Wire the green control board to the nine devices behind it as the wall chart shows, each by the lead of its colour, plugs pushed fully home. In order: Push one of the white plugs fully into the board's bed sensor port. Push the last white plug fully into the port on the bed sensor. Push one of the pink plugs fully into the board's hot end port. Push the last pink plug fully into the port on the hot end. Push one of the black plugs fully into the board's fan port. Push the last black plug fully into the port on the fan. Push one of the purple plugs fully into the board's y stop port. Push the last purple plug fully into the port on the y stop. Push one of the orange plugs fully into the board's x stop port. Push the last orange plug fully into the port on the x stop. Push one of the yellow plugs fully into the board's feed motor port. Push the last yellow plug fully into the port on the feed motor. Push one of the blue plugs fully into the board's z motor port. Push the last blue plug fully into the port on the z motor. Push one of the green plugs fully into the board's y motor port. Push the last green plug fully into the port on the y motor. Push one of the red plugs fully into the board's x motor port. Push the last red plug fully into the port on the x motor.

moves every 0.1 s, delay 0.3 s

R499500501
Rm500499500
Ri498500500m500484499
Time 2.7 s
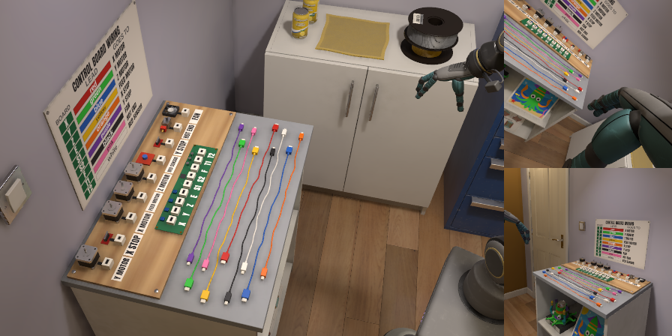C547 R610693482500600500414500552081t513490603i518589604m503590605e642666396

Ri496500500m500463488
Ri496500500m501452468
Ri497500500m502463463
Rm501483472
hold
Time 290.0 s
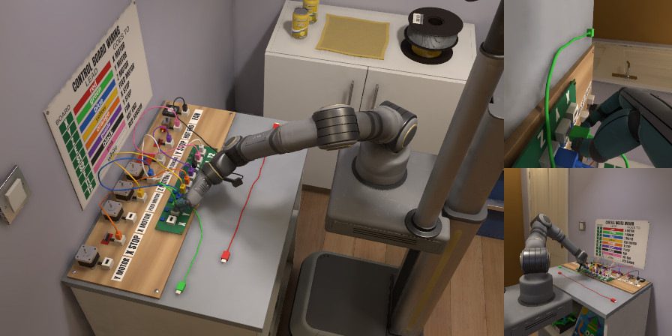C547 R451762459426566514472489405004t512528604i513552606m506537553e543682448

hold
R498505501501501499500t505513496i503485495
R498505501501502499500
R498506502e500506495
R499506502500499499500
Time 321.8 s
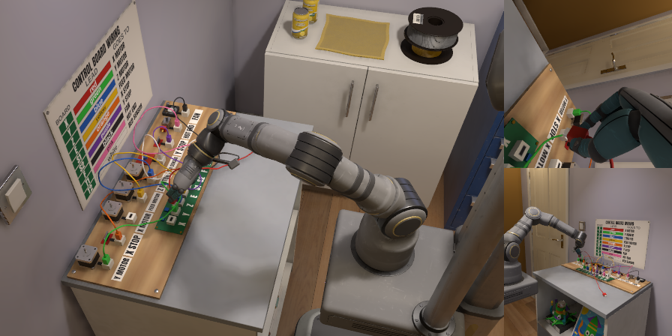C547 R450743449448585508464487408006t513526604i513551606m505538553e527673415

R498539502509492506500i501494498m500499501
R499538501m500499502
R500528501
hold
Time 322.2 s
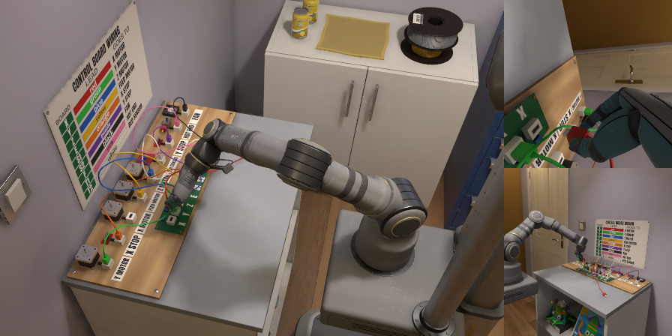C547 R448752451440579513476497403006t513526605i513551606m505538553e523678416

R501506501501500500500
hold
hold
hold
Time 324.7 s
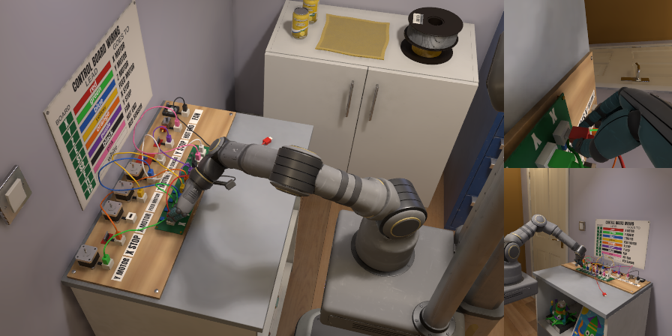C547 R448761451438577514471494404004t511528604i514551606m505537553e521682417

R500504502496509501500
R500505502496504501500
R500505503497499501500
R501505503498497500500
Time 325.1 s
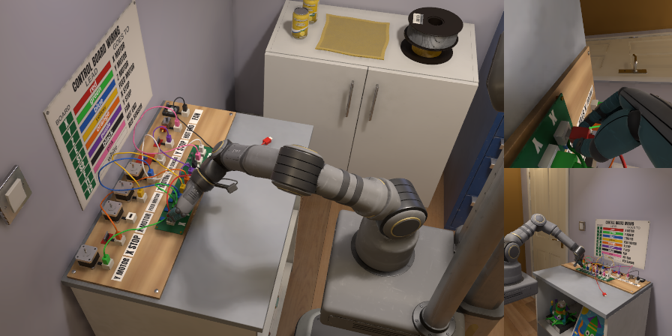C547 R448761451438577517461489408004t510528604i515552606m505537553e522681416

hold
R500505502
hold
hold
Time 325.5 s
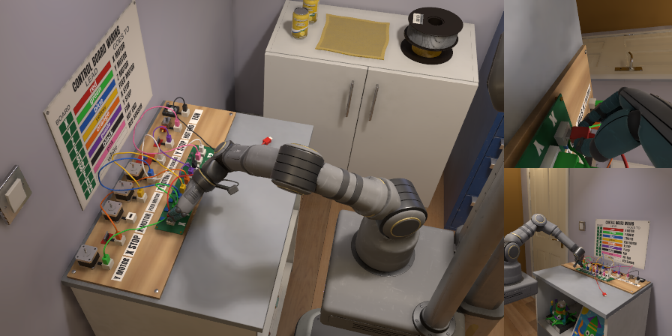C547 R448762451437577514463487408003t510529604i515552606m505537553e521682418

R499505503497505500500t504514496i501481493
R499505504495509500500t504514495
R499505504495510500500
R499505503496508500500t506515495
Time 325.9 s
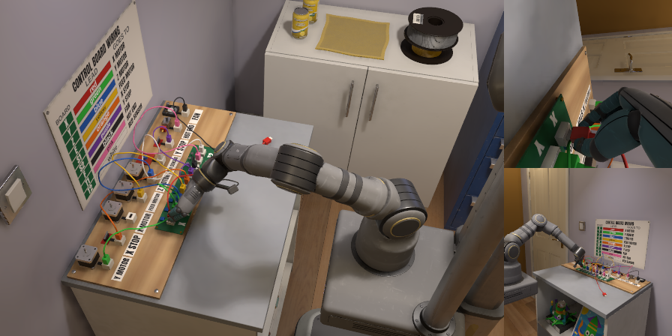C547 R448762451437577514463486408003t509529604i514552606m505537553e521682418

R500506503498503500500
R500506503499498500500
hold
hold
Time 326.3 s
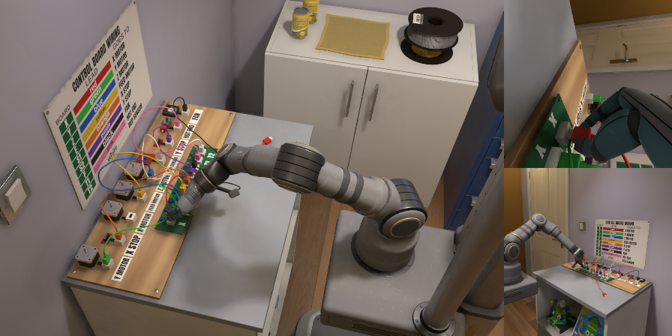C547 R448762451438577515456481412003t509529604i513552606m505537553e522681418

hold
hold
R500506502501501499500t505515495i504479492
R500507501501503498500t505516495i504478492
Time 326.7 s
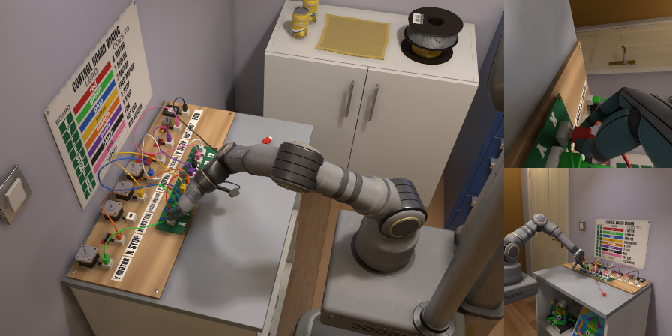C547 R448762451437576513458481411003t509529604i513552606m505537553e521682419

R500507501501504498500
hold
R499506502500501499500
R500506503500497500500
hold
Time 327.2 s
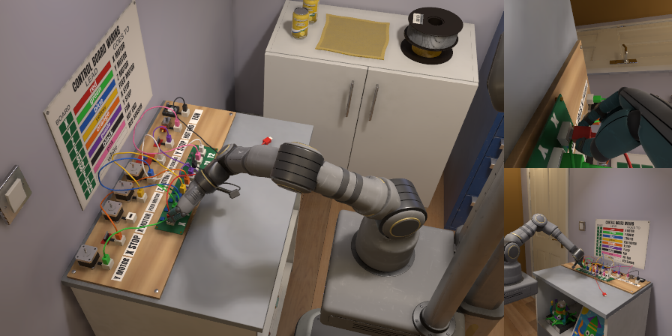C547 R448763451438577515455481412002t507530603i514553607m505537553e521681418

hold
R499505502500499499500t508514495
hold
hold
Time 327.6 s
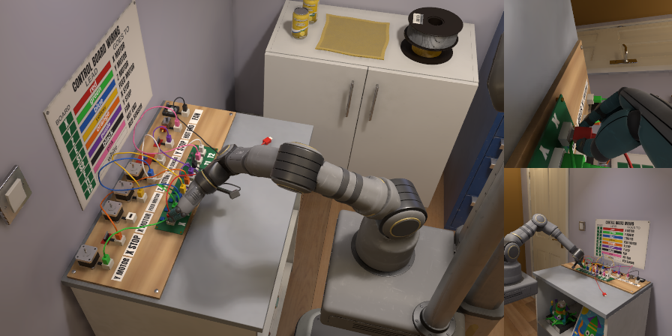C547 R448763451437576514457481412002t507530603i514553607m505537553e521682419

hold
R500506503498504499500
R500506503496507500500
R500507503496508500500
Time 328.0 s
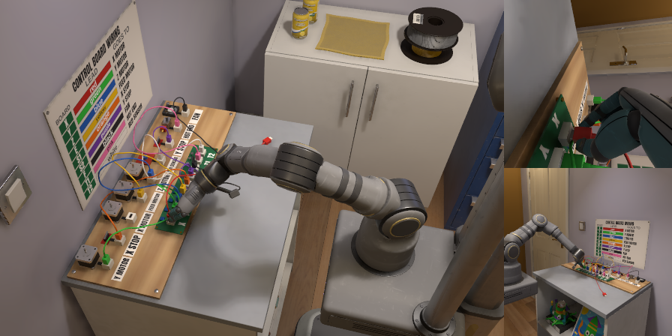C547 R448763451437577513458481411002t507530603i514553607m505537553e521682419

R500507503
R500507503499502499500
R500507503500497499500
Rt509514495
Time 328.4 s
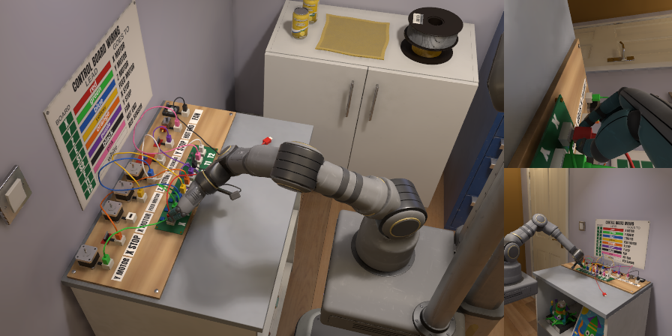C547 R448763451437576514453478415002t507530603i514553607m505537553e521681419

R500507503
hold
hold
R499508503500499499500t509517494i503474488
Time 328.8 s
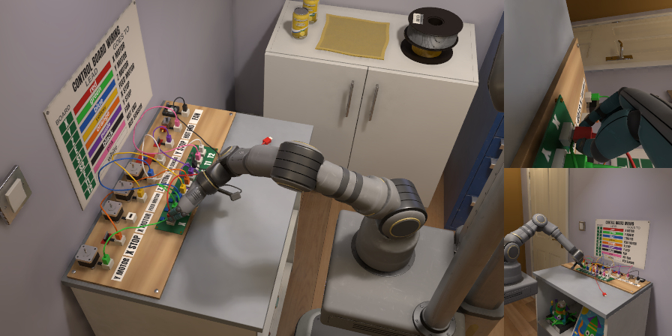C547 R449763451437576513455477414002t507530603i514553607m505537553e521682420

R499509503t509520492i504471486
R499510503500499499500t510521492
hold
R500507503
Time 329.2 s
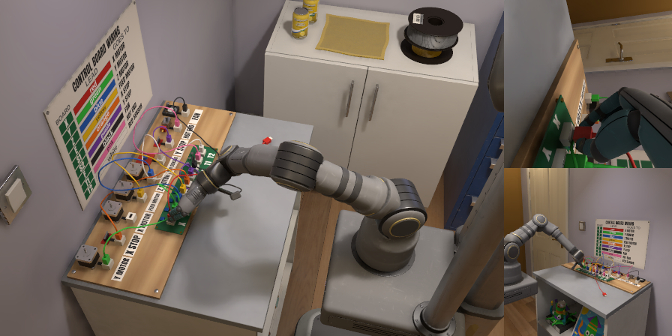C547 R449763451437576512456477413002t508530603i514553607m505537553e521682420

hold
hold
R499505502505496498500t510518493i504474488e497505495
R499504500510492497500t510516495i504476490
R498502499514488496500t510515495i503477491
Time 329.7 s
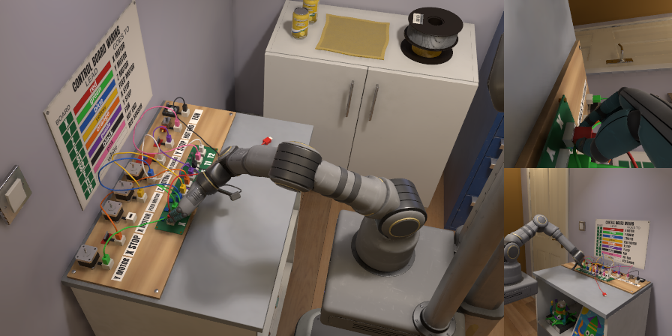C547 R449764451436576511456477413002t507531603i514553606m505537553e520683420

R498501498515487495500t507511497i503483494
R498501498512490496500t502505499i501494499
Rt498501499i499501500
Rt498501499i500502500
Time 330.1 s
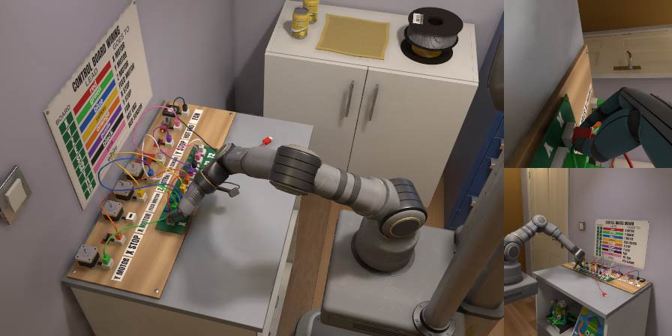C547 R448764451437577514465488407003t510529604i514552606m505537553e520683418

Rt499500499i500503500
Rt499499500i500503500
Rt499498500i499504500
hold
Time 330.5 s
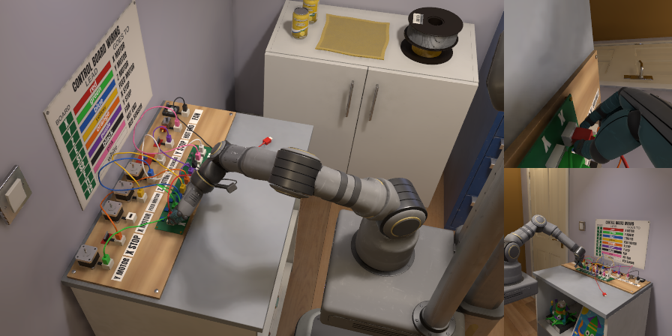C547 R449764451438577516469495405006t508527604i513554606m505537553e520683416

hold
Rt499498499
R499500501
R504493499
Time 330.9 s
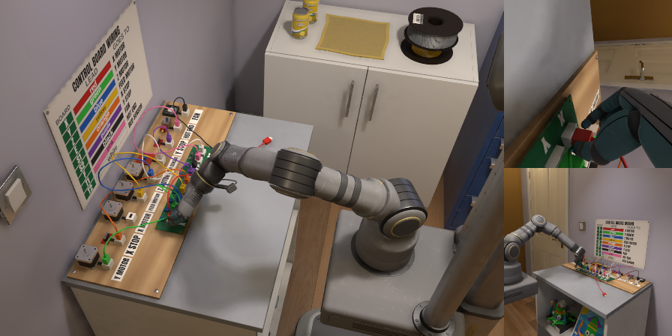C547 R448764450438577516469495405010t508526604i512558606m505537553e520683416

R510483496
R515468494
R517455493
R515446494t502501501m500500502
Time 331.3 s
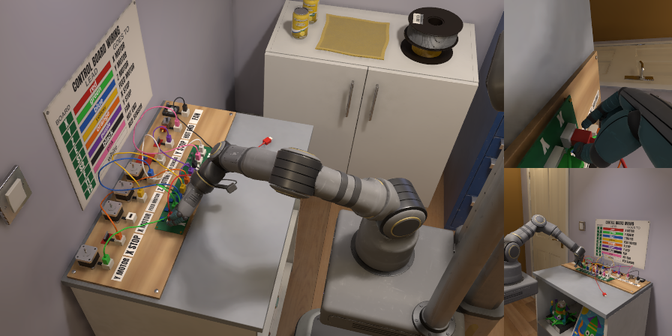C547 R450761450438577516469496405012t507524603i512558606m505537553e521682416

R512442496t504501501i501498499m500498503e530468491
R510440498t504500501i500497499m500499506e530471493
R508443499t503500501i500497499m500500503
R506458499t502500501m500500502
